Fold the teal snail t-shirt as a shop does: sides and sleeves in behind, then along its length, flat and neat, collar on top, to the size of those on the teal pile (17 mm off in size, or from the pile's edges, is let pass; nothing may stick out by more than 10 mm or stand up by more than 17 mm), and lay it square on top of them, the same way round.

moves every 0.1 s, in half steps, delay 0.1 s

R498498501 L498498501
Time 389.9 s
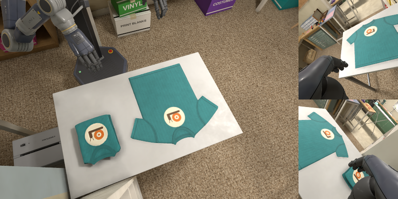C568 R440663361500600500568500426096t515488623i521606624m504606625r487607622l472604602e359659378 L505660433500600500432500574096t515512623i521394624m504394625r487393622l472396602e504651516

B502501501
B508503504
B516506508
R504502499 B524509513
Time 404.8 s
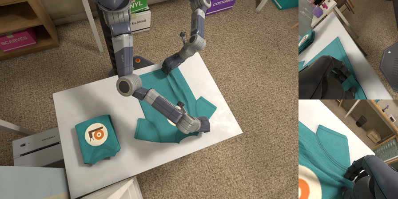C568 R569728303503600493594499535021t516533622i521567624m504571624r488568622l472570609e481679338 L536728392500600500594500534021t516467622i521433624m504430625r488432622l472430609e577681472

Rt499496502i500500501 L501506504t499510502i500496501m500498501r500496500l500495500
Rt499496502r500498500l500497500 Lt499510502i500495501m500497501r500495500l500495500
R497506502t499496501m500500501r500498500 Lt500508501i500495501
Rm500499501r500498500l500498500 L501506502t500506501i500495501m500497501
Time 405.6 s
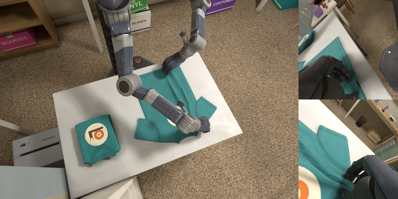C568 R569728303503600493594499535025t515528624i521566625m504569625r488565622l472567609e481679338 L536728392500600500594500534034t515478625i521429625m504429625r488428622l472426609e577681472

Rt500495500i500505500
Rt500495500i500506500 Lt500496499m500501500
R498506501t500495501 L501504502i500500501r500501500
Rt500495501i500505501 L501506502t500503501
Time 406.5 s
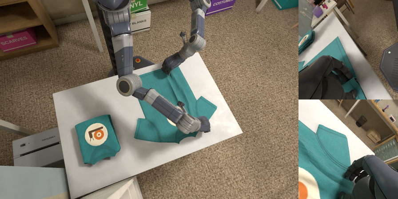C568 R569728303503600493594500535033t515523624i521572625m504570625r488569622l472570609e481679338 L536728392500600500594500534026t515473624i521432625m504431625r488436621l472434609e577681472

Rt502518495i500491498m500495498r500498500 L501506502r500501500l500501500
R497506502t501515495i500491498m500495499r500498500l501498500 Lt500498499i500502500m500501500r500501500l500502500
Rt500507498i500495499r500497500 L501504502
Rt500501501i500498501r500497500l500497500
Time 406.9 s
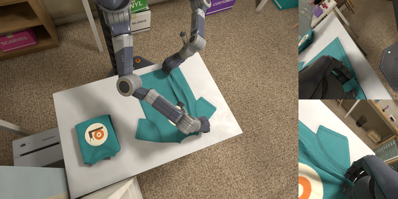C568 R569729303503600493594500535005t517543619i521561623m504564623r488565622l472567609e481679338 L536728392500600500594500534024t515471624i521433625m504432625r488437621l472435609e577681472

R498504501t499496502i500501501r500497500l500497500
R498506501t499494503m500499501r500497500l500497500 L499506503
Rt499494502i500502501l500497500
Rt499494502i500503501m500500501
Rt500494502i500503502r500498500
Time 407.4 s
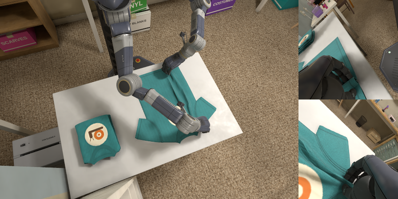C568 R569728303503600493594499535009t516538622i521561623m504563625r488561622l472562609e481679338 L536728392500600500594500534022t515470623i521434625m504433624r488437621l472436609e577681472

Rt500495502r500499500 L502506503t500496499i500502499m500501500
Rt500494502i500504502m500501501r500502500l500503500 Lt501490498i500505499m500503500
Rt500492502m500502501r500506500l500505500 Lt501486496i500507498m500504499
Ri500505501m500503500r500506500l500506500 Lt501489497r500501500
R497508502t499492501i500506501m500502500 Lt500496499i500503500m500502500r500502500l501502500
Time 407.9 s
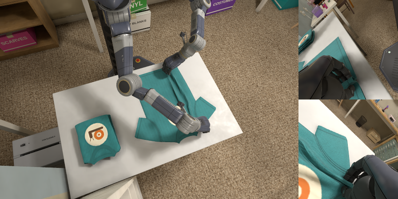C568 R569728303503600493594499535014t515534623i521561624m504564625r488563622l472565609e481679338 L536728392500600500594500534007t516460621i521439623m504436624r488437621l472436609e577681472

R497506502t499492501r500502500 L501506502t500503501i500500501m500500501
Rt499492501i500505501 Lt500505502i500499501r500502500
Rt500494501i501505501 Lt500506502i500498501r500502500l500501500
Rt501502500i500501500m500499499r500494500l500494500 L501506502r500501500
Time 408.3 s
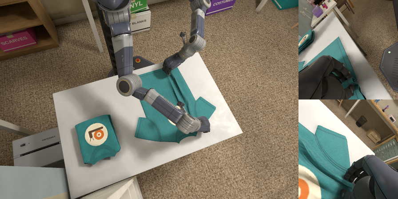C568 R569728303503600493594500535023t515528624i521565625m504566625r488566622l472568609e481679338 L536728392500600500594500534008t516462622i521441624m505438624r488439621l473438609e577681472

Rt501510498i500496499m500497499 Lt500505501i500497501m500499501r500498500l500498500
Rt502518495i500492498m500495498 Lt499506502i500496502m500498502r500496500l500496500
Rt502522493i500489497m500495498 Lt499506502r500495500l500496500
Rt503521492i500489497m500494498 Lt500501501i500497501m499498501r500502500l500502500
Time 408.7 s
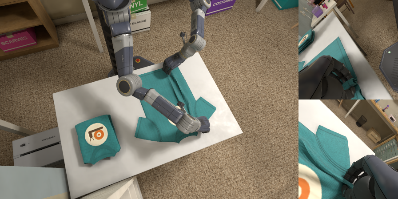C568 R569728303503600493594500535007t516539621i521560623m504562624r488561622l472562609e481679338 L536728392500600500594500534012t515466623i521440624m505438624r488437621l473435609e577681472

Rt502513495r500499500 L499506503t501493499i500501500m500501500r500505500l500505500
Rt501511496i499493498r500498500l500498500 Lt501487496i500504498m500503499
R497506502t501508498i499494499m500497500 L499504503t501490497i500503499
Rt500504499i500496499r500498500l500497500 Lt500497499i500501500m500501500r500502500l500501500
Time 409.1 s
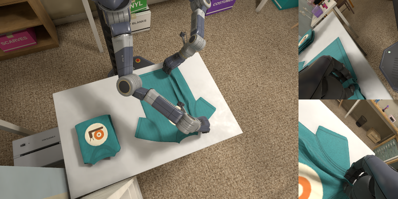C568 R569728303503600493594499535002t516543621i521559624m504561624r488559622l472561609e481679338 L536728392500600500594500534004t516459622i521441624m504439624r488441621l472439609e577681472

Rt500500501i500497500m500498500r500498500 L501504502t500502501i500500501m500499501r500501500l500501500
R498508501t500498501i500498500m500498500r500498500l501498500 L501506502t500503501i500499501
Rt499497501i500499500m500499500r500498500 Lt500503501r500501500l500501500
Rt499497501r500499500 Lt500499500i500500501m500500501l500501500
Rt499495501i500501501m500500501r500502500l500502500
Ri500503501r499500500l499500500 Lt501493498i500503499m500501500
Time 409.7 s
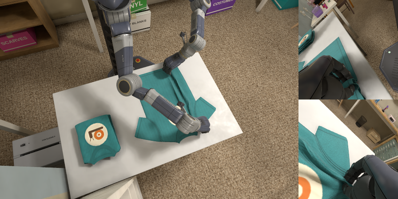C568 R569728303503600493594499535004t516540622i521558624m504560625r488556622l473558609e481679338 L536728392500600500594500534005t515461623i521442624m504440624r488443622l472441609e577681472

Rt500502500i500500501m500499500 Lt501488496i500506498m500503499r500501500l500501500
R496506501t501509498i500498499m500498499r500499500l500499500 Lt501490496i500505498
Ri500497499 Lt501492498l500501500
Rt502514495i500493498m500495498r501499500l501499500 Lt502486494i499508497m500504499r500501500
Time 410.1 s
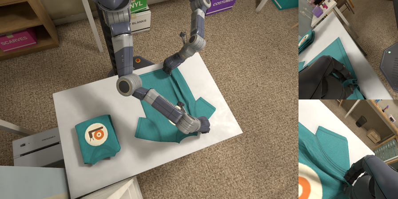C568 R569728303503600493594499535003t515541622i521558624m504559625r487556622l472558609e481679338 L536728392500600500594500534002t515459622i521443624m504441624r488444622l472442609e577681472

L502504503t502483493i499510497
Rt503521490i499488496m501493497l500499500 Lt503478489i499513495m500506498r500501500l500501500
Rt503522489i499487495m501493497r500499500l500499500 L501506502t503477489i500514495m500507498r500501500
Rt503524488i499486495m501492497r500499500 Lt503476488i500515494m500507497l500501500
R498508501i499485494l500499500 Lm500507497r500501500l500501500
Rt503525487m500491496r500499500 Lt503476488m500508497r500502500l500501500
R498506501r500499500l500499500 L501506504i498515494
Li498516494
Lt503475488m501507497l500501500
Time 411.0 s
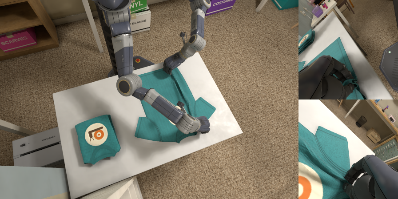C568 R569728303503600493594499535001t515543622i520558625m504558625r488554622l472556609e481679338 L536728392500600500594500534000t516457622i521442624m503443624r488446622l472444609e577681472

hold
Lt504475487m501507497r500501500
Li499517493l501501500
Lt504475487m501508497
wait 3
R497500499 L501500502
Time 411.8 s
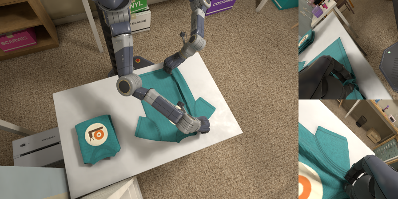C568 R569728303503600493594499535000t515543622i520558625m504558625r488554622l472556609e481679338 L536728392500600500594500534000t515457622i519442625m504444625r488447622l473446609e577681472

R496494501 L499494503
R496486501 L498488501
R494478499 L497480502500498500500t504474487
R493474500 L492476503
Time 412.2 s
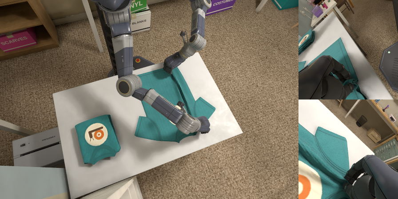C568 R568727302502600493594500535000t515543622i520559625m504558625r488554622l472556609e481679338 L536726392500600500594500534000t515457622i519442625m504444625r488447622l473446609e578681472

R491474501501500502500 L491474501r500501500
R489472498 L490474499
R488470496 L487474499
R483470497 L483472497i501518493l500501500
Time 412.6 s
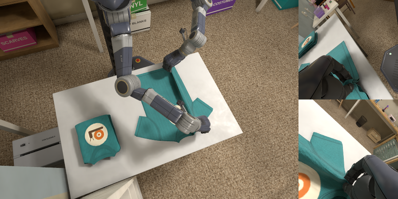C568 R566721302502600494594500535000t515543622i520559625m504558625r488554622l472556609e479677336 L534721391500600500594500535000t515457622i519442625m504444625r488448622l473446609e578679471

R478468495 L481470496
R477468494 L475468495
R474468493 L472468494
R471468493 L470468494m500508497e503480476
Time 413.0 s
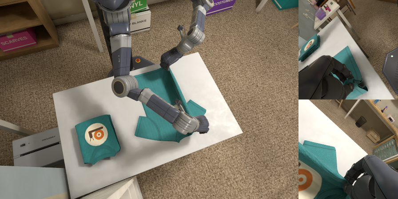C568 R562714300502600494594500534000t515543622i520559625m504558625r488554622l472556609e476676335 L529714390500600500594500535000t516456622i523442625m504444625r488448622l473447609e579677467

R470468491 L468468492
R470468491 L468468492t503474487r500501500
R470468491 L470470494i497518493
R471468493 L471470493
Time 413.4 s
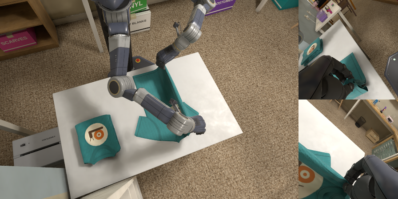C568 R555707297502600494594500535000t515543622i520559625m504558625r488554622l472556609e472675334 L522707387500600500594500535000t516456623i523442625m504445625r488448622l473447609e579673462

R471468493e482486491 L471470493m501508496l500501500
R471468493 L471470493t503474486r500501500
R471468493 L471470493i496518492
R472470494 L470472494
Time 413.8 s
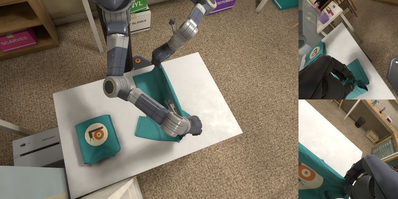C568 R549701295502600494594500535000t515543622i520559625m504558625r488554622l472556609e468672332 L516701385500600500594500535000t516456623i524443626m505445625r488449622l473447609e578670456

R471472493 L472472494
R471474493 L472474494i497519492
R471474493 L472476494
R474476493 L474478493
